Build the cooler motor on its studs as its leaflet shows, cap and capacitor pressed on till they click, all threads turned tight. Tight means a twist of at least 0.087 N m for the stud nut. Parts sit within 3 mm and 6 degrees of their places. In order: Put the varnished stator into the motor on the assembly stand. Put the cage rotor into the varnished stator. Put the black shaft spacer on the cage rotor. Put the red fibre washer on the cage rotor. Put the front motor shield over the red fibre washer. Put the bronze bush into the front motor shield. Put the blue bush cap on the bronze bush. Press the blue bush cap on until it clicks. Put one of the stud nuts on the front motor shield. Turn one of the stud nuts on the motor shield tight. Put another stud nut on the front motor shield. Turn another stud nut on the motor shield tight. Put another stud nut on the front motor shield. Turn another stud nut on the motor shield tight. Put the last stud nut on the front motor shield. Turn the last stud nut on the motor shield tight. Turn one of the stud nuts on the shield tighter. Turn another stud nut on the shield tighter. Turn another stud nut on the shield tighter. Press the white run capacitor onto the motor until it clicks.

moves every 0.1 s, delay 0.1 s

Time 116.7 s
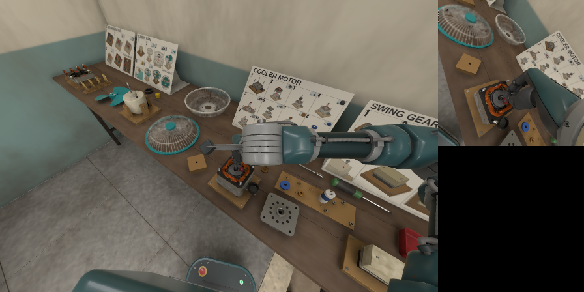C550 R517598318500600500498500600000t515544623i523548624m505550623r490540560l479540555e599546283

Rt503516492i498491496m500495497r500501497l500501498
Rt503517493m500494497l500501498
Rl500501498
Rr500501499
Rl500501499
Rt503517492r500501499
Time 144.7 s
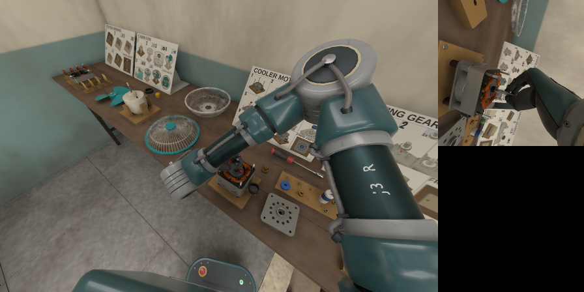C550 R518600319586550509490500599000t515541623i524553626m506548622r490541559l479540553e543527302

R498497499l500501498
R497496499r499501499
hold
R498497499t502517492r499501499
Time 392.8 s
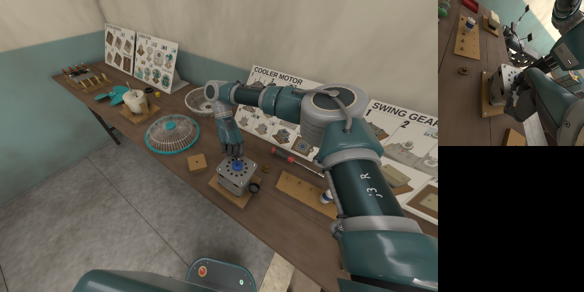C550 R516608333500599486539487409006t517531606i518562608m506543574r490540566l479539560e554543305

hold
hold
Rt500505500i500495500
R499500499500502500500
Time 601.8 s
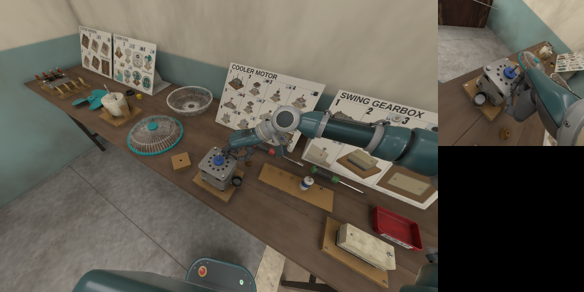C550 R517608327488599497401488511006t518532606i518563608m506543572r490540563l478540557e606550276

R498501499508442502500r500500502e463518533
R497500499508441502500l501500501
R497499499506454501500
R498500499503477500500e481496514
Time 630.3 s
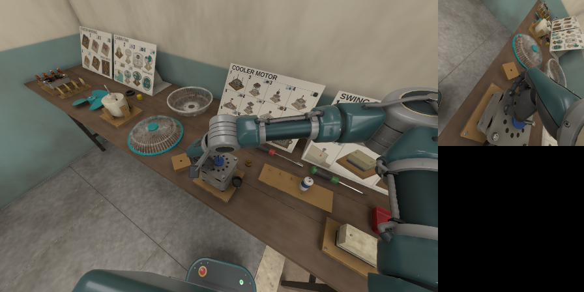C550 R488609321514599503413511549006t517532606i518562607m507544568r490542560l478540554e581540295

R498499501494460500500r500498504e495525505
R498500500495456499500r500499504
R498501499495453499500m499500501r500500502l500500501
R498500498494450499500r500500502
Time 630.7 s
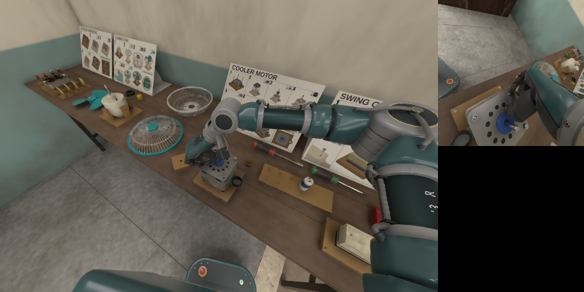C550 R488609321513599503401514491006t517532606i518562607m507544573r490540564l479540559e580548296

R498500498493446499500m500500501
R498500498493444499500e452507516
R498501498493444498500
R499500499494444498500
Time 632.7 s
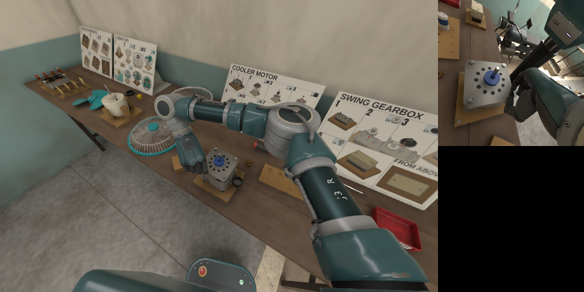C550 R488609320513599503539498408005t517533606i518562608m507544574r490540566l479539559e539554306

Rt500498500i500495500
Rt500497500i500499500
Rt501502498i501496497m500500499r500500499l500500499
Rt502509495i502492494m500500497r500500497l500500497
Rt502512494i503489493l501500497
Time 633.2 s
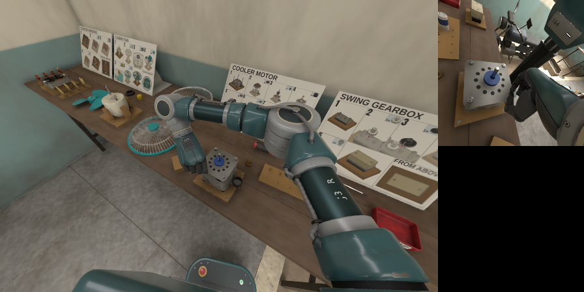C550 R488609320513599503539498408001t517534606i518558608m507544574r490540566l479539559e539554306

Rt501508496i502490495m500500497r500500497
Ri500491495m500500497r500500497l501501498
Rt501509496i498490494m500500497r500500497l500500498
Rm500500497r500500497l500500498
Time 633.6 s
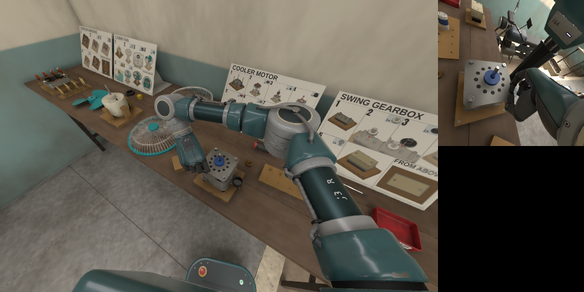C550 R488609320513599503539498408000t518537605i520557607m507544570r490540562l479540556e539554306

Rt502512494i502487493m500500497r500500497l500500498
Rm500500497l500501498
Rm500500497r500501498l500501498
R500499499501504500500m500500497l500501498
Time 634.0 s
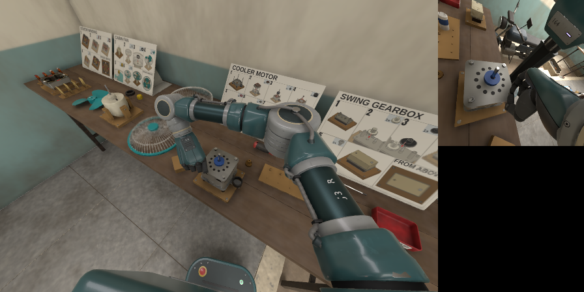C550 R488609320513599503539498408000t518537605i519556608m507544566r491540559l479540553e539554306

R500499499501511500500
R500499500503525501500m500501498r499501499l500501499e517501500
R500499500505541501500
R500499500506551501500e540503497
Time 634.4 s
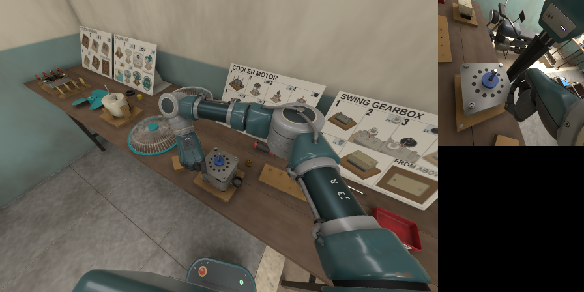C550 R488609320513599503522500402000t518537605i519556608m507544563r490541557l478541551e543554306

R500499501506554502500r500501499
R500499500507555502500e551497491
R501499500507555501500
R501498500507555501500
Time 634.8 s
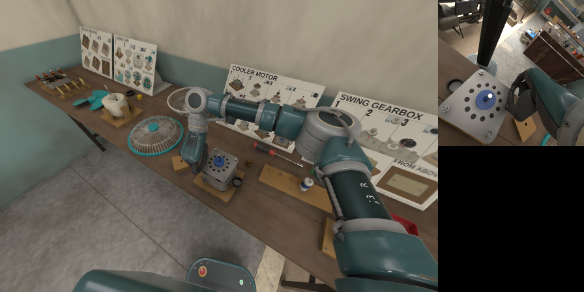C550 R487609321513599503448510415000t517537606i519556607m507545562r490542556l478542551e561555303

R500498500507555502500e544487484
R500498500507552502500e534475485
R500499499506546502500e524467487
R500499499506542501500
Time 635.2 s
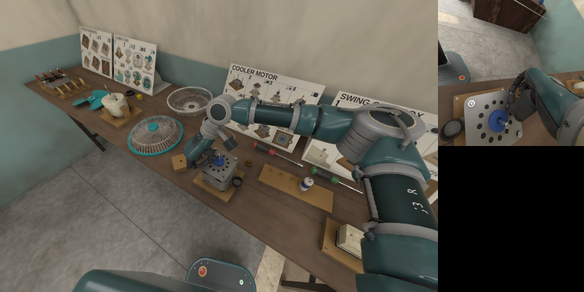C550 R488609321514599503403514478000t517537605i519556608m507545562r490542556l478542551e578548297

R500499499506539501500
R500499498505537501500e505491496
R500499498505537501500e505517500
R499500498505542501500e499538505
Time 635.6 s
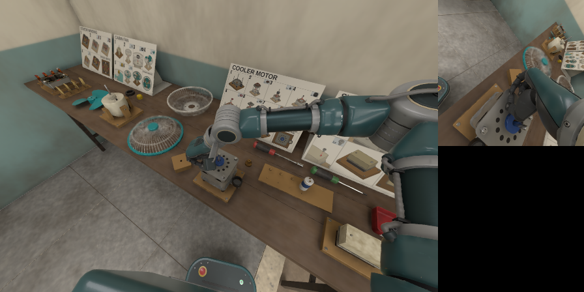C550 R488609321513599503408512536000t517537605i519556608m507545562r490542556l478542551e582538295

R500499498506548501500e487536509
R500499498507552500500
R499499498508554500500
R499499498507555500500e452504518
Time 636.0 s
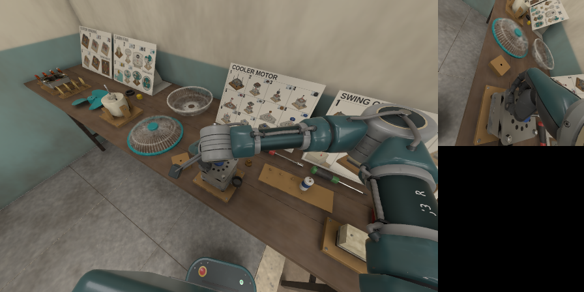C550 R488608321512599502450505587000t517537605i519556608m507545562r490542556l478542551e577549298

R499499498507555500500e447499517
R498500498507555499500
R498499499507555499500
R499499499505539499500t503512494i503487491r500501499
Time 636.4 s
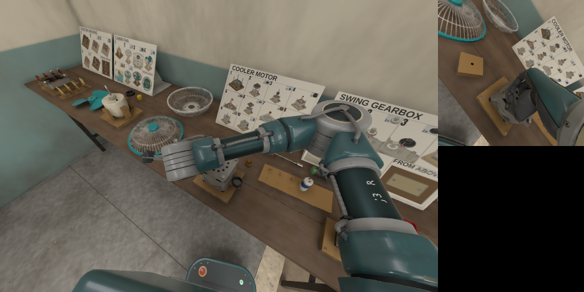C550 R489610320512599502528495596000t517537605i519556608m507545562r490542556l478542551e557553305

R499499499503518499500
Re494488501
hold
hold
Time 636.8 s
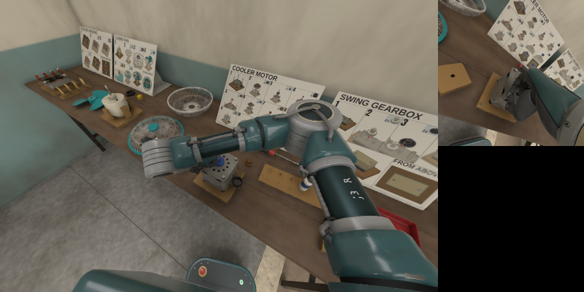C550 R489610320512599503560490580000t517537605i518556608m507545562r490543556l478542551e548552306

R499499499499496499500t503511495i503488492
R500499499498489499500t501505498i501494497
R500499500496472499500t500499500i500500501e521475497
R499500500494455499500i500501500
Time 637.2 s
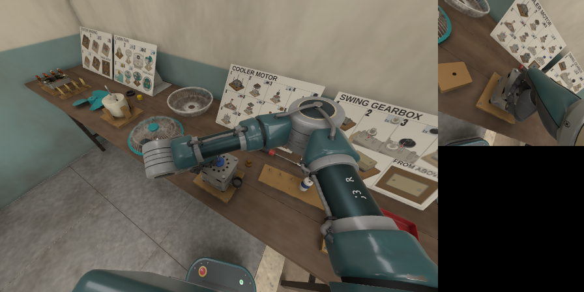C550 R489610320513599502554491584000t517536606i518556609m507545562r490543556l478542551e549550305

R500500499493446499500t500498500i500502500
R500500499493444499500t500498500i500502499
R499500499493444499500t500496500i500503499e550494483
R498500499493445499500t500496500i500503499
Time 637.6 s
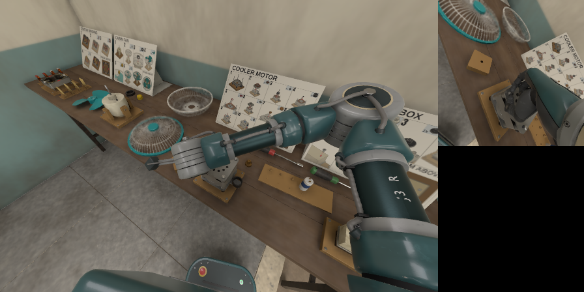C550 R489609321513599502485500599003t517534606i518559609m507545562r490543556l478542551e566542302

R498499500494450500500t500499500i499503500e534495484
R499499500494455500500t500501500m500500501r500500501
R498500500494458500500m500499505r500499502l500500503
R497500501495460501500m500498507r500498506l500498505
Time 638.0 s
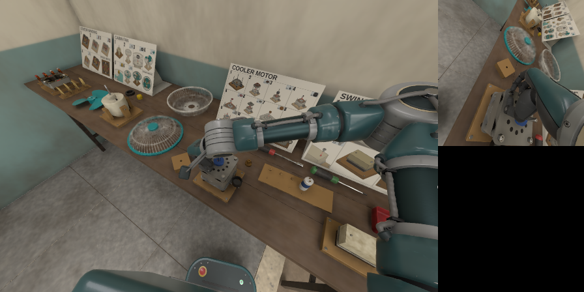C550 R488609321514599503428508568007t517531606i518562608m507545562r490543556l478542551e580538295

R498500501495462501500m500498508r500499504l501497504
R498500500495461500500m500500506r500499507l501498504e499528504
R498500499495457499500m500501504l501499504e491543508
R498500499494453499500m500500502l500500503
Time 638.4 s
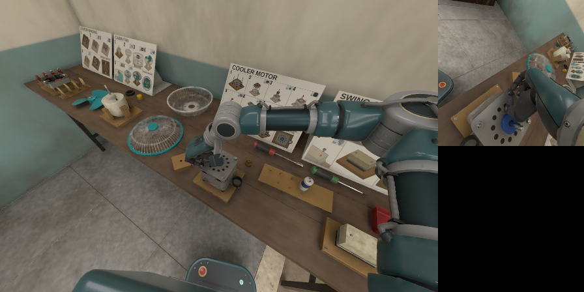C550 R488609321513599503401513509005t517532606i518563608m507543571r490541562l479539556e582544295

R498500499493449499500m500500502r500500502
R497500498493446499500l500500501
R498501498494445498500e454509515
R499501498494444498500e449498514
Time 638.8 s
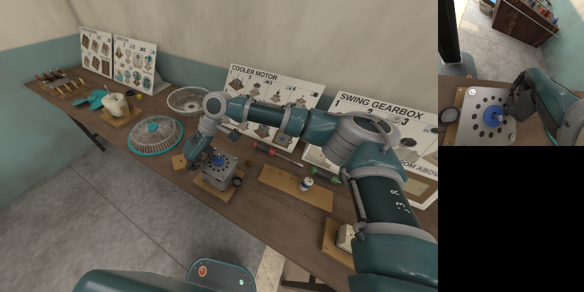C550 R488609321512599503421511440006t517532606i518563608m507543574r490540566l478539559e570556301

R499500498494444498500e446492512
R499500498494444498500
R499501498494444498500t500499501e450496505
R500501498494448497500
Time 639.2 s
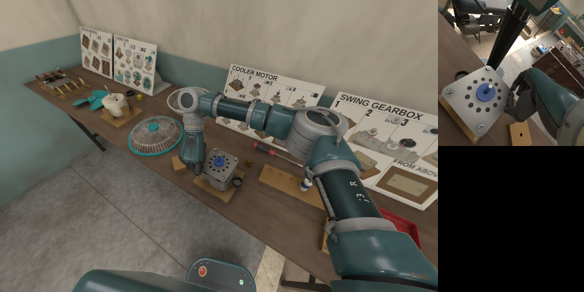C550 R488610320511599503490504401006t517532606i518563608m507543574r490540566l479539560e550556305

R500500499497467497500
R500500499500487498500
Rt501500500
hold
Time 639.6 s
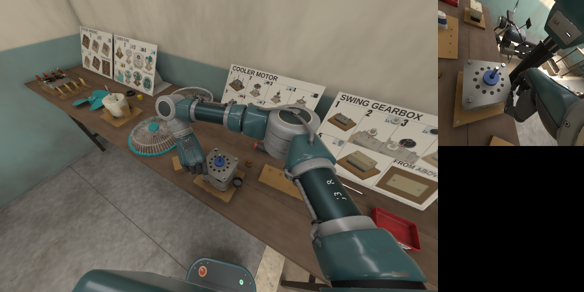C550 R488610320512599502539497408007t517531607i518563608m507543574r490540566l479539560e539555306

Rt501503500i501496500
Rt500505500i501494500
R500500499500502500500i501494499
R500499499501505500500i501494499e501497501
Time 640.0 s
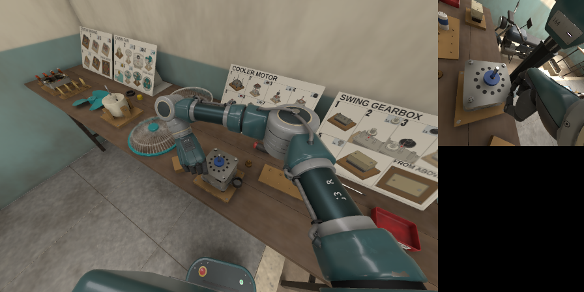C550 R487610320512599503539498408003t518534607i518560609m507543574r490540566l479539560e539555306

R500499500502511500500t500500498i500497498
R501499500504528501500t501505496i501492496m500500497r500500497l500501498
R500500501505545501500t502511493i503488492l501500497e532503499
R501500501506553501500t502512493i503488492m500500497r500500497l501500497
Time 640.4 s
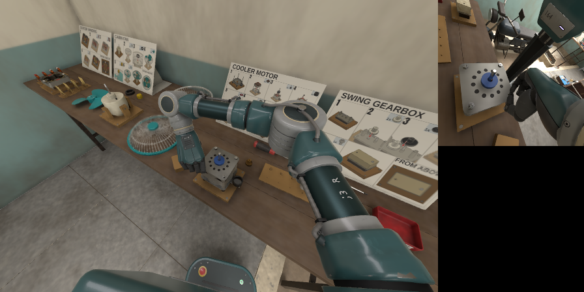C550 R488608320513599504519501402000t517535606i518557608m507543574r490540566l478539559e543553306

R502499501507556501500t502513494i500486492m500500497r500500497l501501498
R502498500507556502500m500500497r500500497l501500498e553497490
R501498500507556502500t503511495m500500497r500500497l500500498
R500499500507556502500m500500497r500500497l500500498
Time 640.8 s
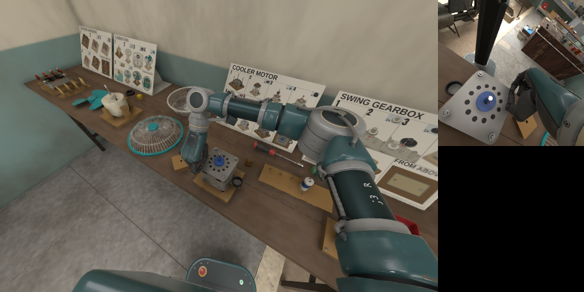C550 R487609321514599503444510418000t516537605i519556608m507543569r490540561l479540556e562554303

R501499500507555502500i502487491m500500497l500500498e544485483
R500499500506550502500t504512494m500500497r500501497l500501498e533475485
R500499500506545502500e520467488
R500499500506541502500t504511495i503488492m500501498l500501498
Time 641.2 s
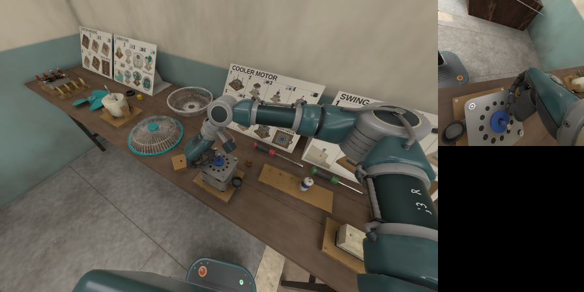C550 R488609321514599503402514483000t516537605i518556609m507543566r491541558l479540553e578547297

R500500499505539501500m500501498r499501499e505478494
R500500499505537501500l500501499e506500497
R500500498505539500500t504509496i503489492m500501499r499501499l500501499e503525502
R501500498506544500500t503506498i502491494r500501499e496538506
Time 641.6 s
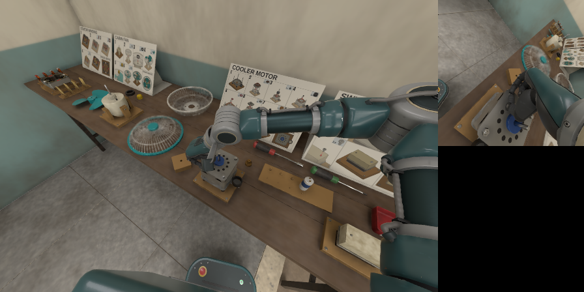C550 R488609321513599503409511540000t516537605i518556609m507544563r490542557l478541551e582539295

R500500499506550501500t504507497i503489493
R500500499507554501500t504509496i503488491
R499500497507555500500t503510495i501486490r500501500
R498501497507555500500t503511494i498486489e448504519
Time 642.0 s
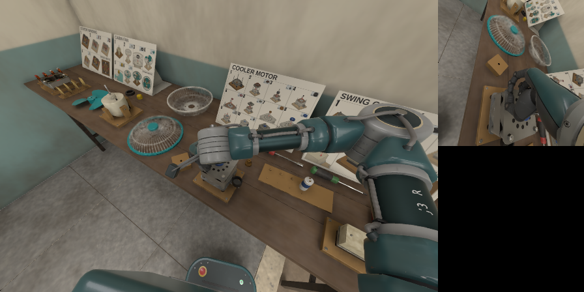C550 R488608321512599502457504590000t518537605i524555609m507545563r490543556l478542551e576550298

R499500498507556500500t503511495i502486490
R500500498507556500500
R500499498506551499500
R500499498504531499500
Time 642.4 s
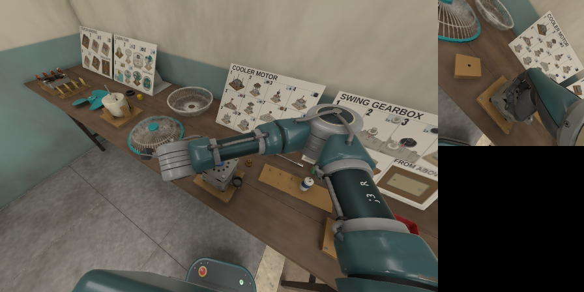C550 R489609320511599502536494593000t518537605i519556609m507545563r490543556l478542551e556555305

hold
hold
Rt503511495
R500499499499496499500t501505498i501493496
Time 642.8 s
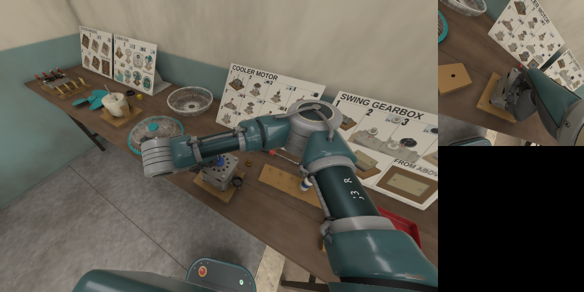C550 R489609320512599503559490580000t518537605i519556609m507545563r490543556l478542551e548552305

R500499499498490499500t500499500i500499500
R500499499497472499500i500501500e519467497
R500500499495455499500t500498500i500502500
R500500499493446499500t500498501i500502500
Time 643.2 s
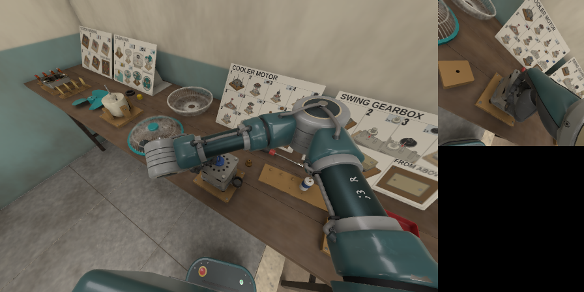C550 R489609320513599502542492590001t518535605i518557609m507545563r490543556l478542551e552547305

R500500499492444499500t500496500i500503499
R499500499493444499500i500503499e552494483
R498500499493445500500t500499499i500503499
R498500500494450500500t500501500i500502500e535495484
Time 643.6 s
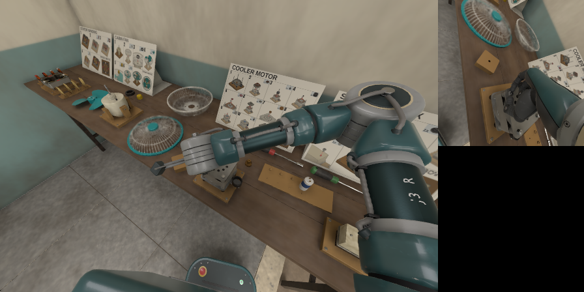C550 R488609321514599502465503594006t518532605i518561608m507545563r490543556l478542551e571540300

R498500501494455500500i500502500m500499502r500499501l500499501
R498500500494458500500m500499504r500499502
R498500501495460501500i499502500l500499501
R498499501495462501500i499501500r500499502l500500501
